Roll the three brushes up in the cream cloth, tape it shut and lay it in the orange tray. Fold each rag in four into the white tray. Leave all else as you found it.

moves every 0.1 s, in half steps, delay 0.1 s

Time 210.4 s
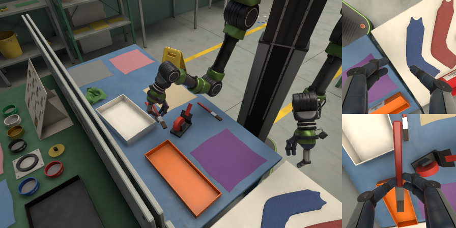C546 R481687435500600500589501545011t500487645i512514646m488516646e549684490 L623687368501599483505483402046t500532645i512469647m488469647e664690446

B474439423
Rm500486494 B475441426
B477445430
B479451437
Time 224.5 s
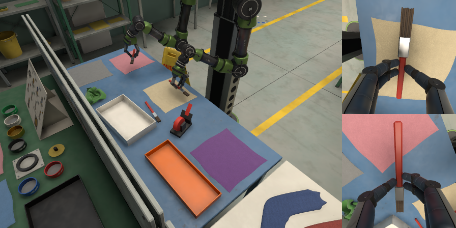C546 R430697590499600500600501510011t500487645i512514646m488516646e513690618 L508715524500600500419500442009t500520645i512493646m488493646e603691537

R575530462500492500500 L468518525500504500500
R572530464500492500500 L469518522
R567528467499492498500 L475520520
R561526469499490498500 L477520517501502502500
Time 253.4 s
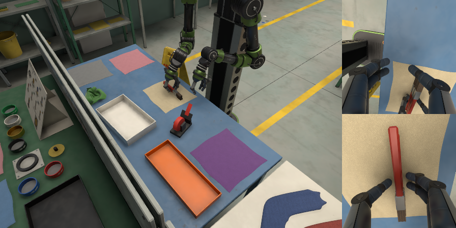C546 R497726530500600500582500558029t500476646i512523647m488523647e528691622 L539713509500600500424500435040t500529645i512472646m488472646e629684549

R501508502
R500504500
hold
hold
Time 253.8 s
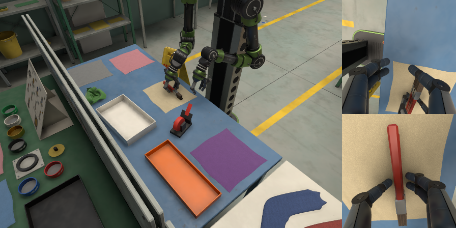C546 R497728530500600500582500558028t500477646i512522647m488522647e528691622 L539713509500600500424500435040t500529645i512472646m488472646e629684549

hold
Rt500505500i500496500m500495500
Ri500495500
Rt500505500i500495500m500494500
Rt500505500i500495500m500494500
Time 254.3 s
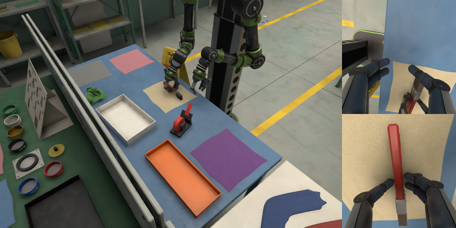C546 R497728530500600500582500558020t500481646i512519647m488518647e528691622 L539713509500600500424500435040t500529645i512472646m488472646e629684549

R501500502t500505500i500495500m500494500
Rt500505500i500495500m500494500
Rt500506500i500495500m500500499
Rt500503499i500498499m500497499
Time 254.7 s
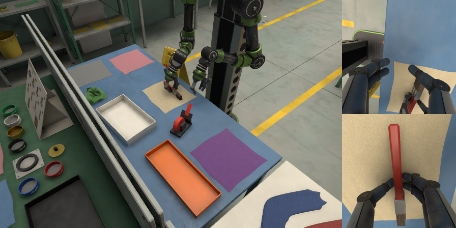C546 R497728530500600500582500558012t500485646i512514647m488514647e528691622 L539713509500600500424500435040t500529645i512472646m488472646e629684549

Rt500507497i500495498m500494498
Rt500509496i500493497m500490497
hold
hold
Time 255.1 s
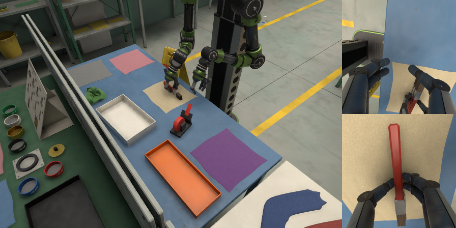C546 R497728530500600500582500558010t500486646i512514647m488513647e528691622 L539713509500600500424500435040t500529645i512472646m488472646e629684549

hold
hold
hold
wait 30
R501498502
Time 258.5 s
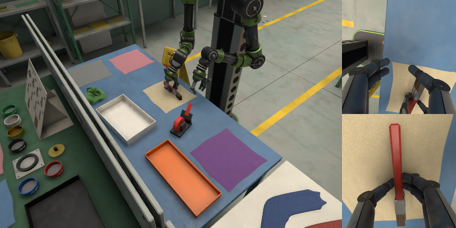C546 R497728530500600500582500558010t500486646i512514647m488513647e528691622 L539713509500600500424500435040t500529645i512472646m488472646e629684549

R501496502
R500494500
hold
R497494499
R494496499
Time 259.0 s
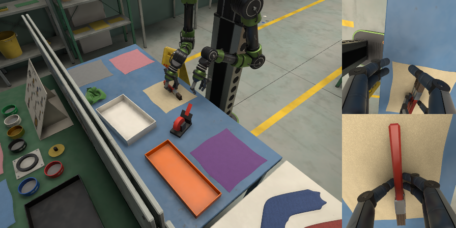C546 R497727530500600500582500558010t500486646i512514647m488513647e528691622 L539713509500600500424500435040t500529645i512472646m488472646e629684549

R492496495
R492498495
R491498494
R492498495
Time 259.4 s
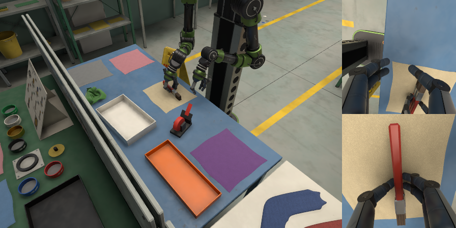C546 R496727529500600500582500558010t500486646i512514647m488513647e528691621 L539713509500600500424500435040t500529645i512472646m488472646e629684549

R491498494
R492498495
R492500495
R492500495
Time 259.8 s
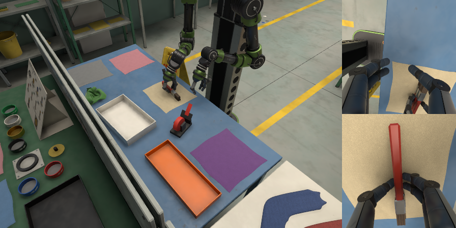C546 R494727528500600500582500558010t500486646i512514647m488513647e528691620 L539713509500600500424500435040t500529645i512472646m488472646e629684549

hold
R496502498
hold
hold
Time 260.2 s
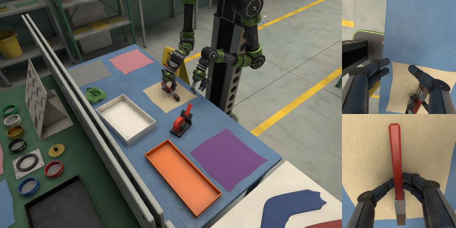C546 R493727527500600500582500558010t500486646i512514647m488513647e527691619 L539713509500600500424500435040t500529645i512472646m488472646e629684549

R501500502
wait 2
R501500502t500505499i500496499m500496499
Rt500501500i500499500m500500501
Rt500498500i500502500m500502500
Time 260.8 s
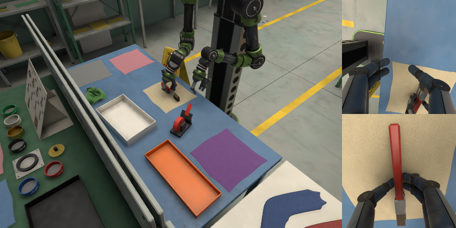C546 R493728527500600500582500558010t500486646i512514647m488513647e527691619 L539713509500600500424500435040t500529645i512472646m488472646e629684549

Rt500497500i500503500m500502500
Rm500502499
Ri500501500
Ri500499500
hold
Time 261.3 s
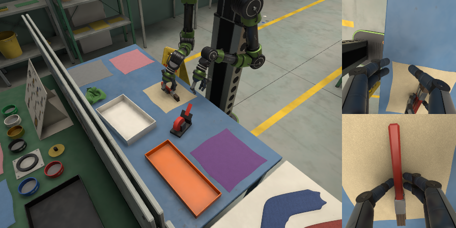C546 R493728527500600500582500558016t500483646i512517647m488516647e527691619 L539713509500600500424500435040t500529645i512472646m488472646e629684549

Rt500497500i500502500m500503500
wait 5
Rt500497500i500503500m500503500
hold
hold
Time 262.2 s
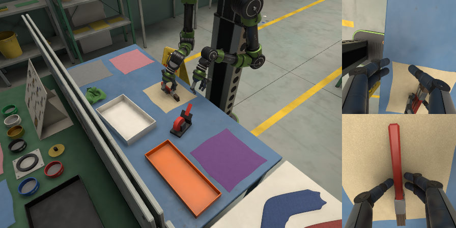C546 R493728527500600500582500558023t500479646i512519647m488520647e527691619 L539713509500600500424500435040t500529645i512472646m488472646e629684549

hold
hold
hold
Rt500497500i500503500m500503500
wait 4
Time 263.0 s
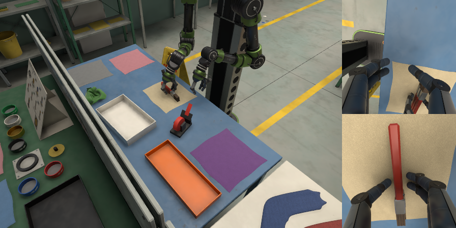C546 R493728527500600500582500558032t500475646i512524647m488524647e527691619 L539713509500600500424500435040t500529645i512472646m488472646e629684549

Rt500500499
Rt500499499i500501499
Rm500501500
Rt500499500i500501500
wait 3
R501494502 L499500503
R501488502 L498500504t500499500i500501500
R501478502 L496500505500502500500m500501500
R502468503 L494500509
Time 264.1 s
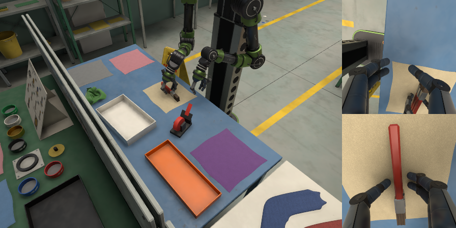C546 R493727527500600500582500558034t500474645i512525647m488525647e527691619 L538713509500600500424500435040t500529645i512472646m488472646e629684548

R502460506 L490502511500504500500t500496499i500503499m500503499
R502456511 L488502515t500499500i500501500m500502500
R503458517 L485504517500504500500t500496499i500503499m500503499
R507462526t500501500i500499500m500499500 L481504522500504500500t500499501i500501501m500501501
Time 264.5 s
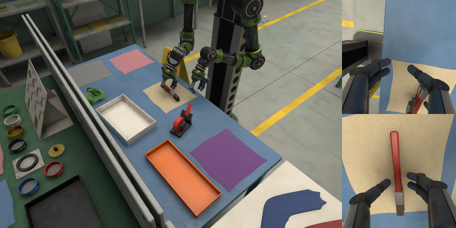C546 R493722527500600500582500558034t500474645i512525647m488525647e527691618 L537713510500600500423500436036t500527645i512474646m488474646e628685547

R510472539 L478506526500504500500t500497500i500502500m500502500
R512480552 L474508530500504500500t500499501m500502501
R515488561t500504499i500497499m500496499 L471510533500506500500t500496499i500503499m500503499
R518494569t500502500i500497500m500497500 L469510534t500499500i500502500m500502500
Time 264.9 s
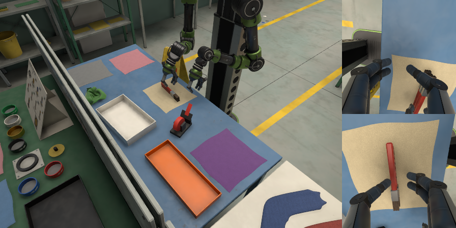C546 R494716533500600500582500558033t500474645i512524647m488524647e528691622 L533715514500600500421500438031t500524645i512476646m488476646e627686543

R519502571501502497500t500503499i500497499m500497499 L471514533500504500500t500496499i500503500m500503499
R519510568t500501500i500498500m500499500 L473516532500504500500t500500501m500501501
R520518561t500503499m500498499 L473518529500504500500t500497500m500502500
R521524555t500501500m500499500 L477520527500504500500t500501501
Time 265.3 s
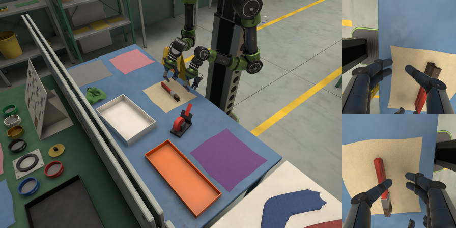C546 R497715543500600500582500557027t500477645i512522646m488522646e531691633 L528717519500600500420500440026t500522645i512478646m488478646e623687539

R520526547t500502500i500498500m500498500 L481522522500504500500m500501500
R518526536t500504499i500496499m500496499 L485522517t500501500
R514522526t500500501i500499500m500499500 L489516512
R510516515i500501501m500501501 L493510507
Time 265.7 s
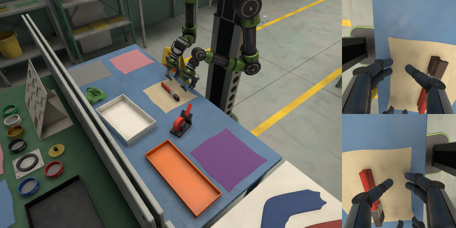C546 R500720553501600500582499557023t500480645i512520646m488520646e533689643 L524721523501600500419500442026t500522646i512479646m488479646e621688537

R505508508i500502501m500502501 L496506505
R502502503
hold
R501500502
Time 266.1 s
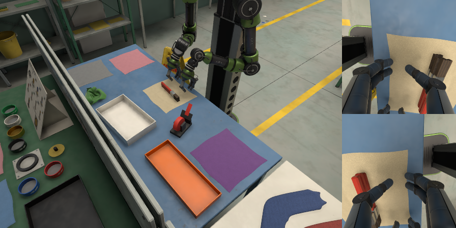C546 R501722555501600500582499557024t500479646i512520647m488520647e533689646 L523722524501600500418500442025t500522645i512479646m488479646e620688537

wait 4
R500500500
hold
hold
R502500499
R502504499 L502502499
R500508500 L502508499
R500512500499498503500 L502512499501502502500
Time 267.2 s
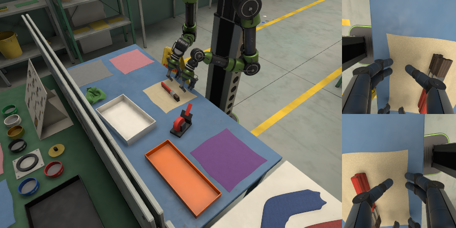C546 R501723555501600500582499557025t500479646i512520647m488520647e533689646 L523722524501600500418500442025t500522645i512479646m488479646e620688537

R500516500 L501516502
R500518500 L500518500
R499518498 L500518500
R499516498t500499500m500501500 L502518499
